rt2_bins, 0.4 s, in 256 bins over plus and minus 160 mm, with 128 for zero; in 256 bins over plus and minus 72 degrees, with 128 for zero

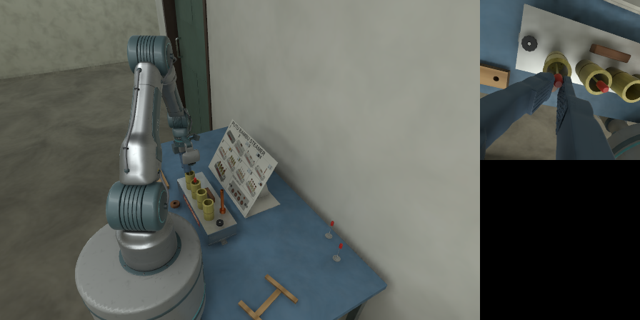R 293 430 192, 2 -6 -100, -3 -100 6, 10. Base. Camera -7 -583 1009, 39 70 -60, 88 -48 1

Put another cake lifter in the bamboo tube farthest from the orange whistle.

0 128 128 116 128 128 128 255 128 128 128
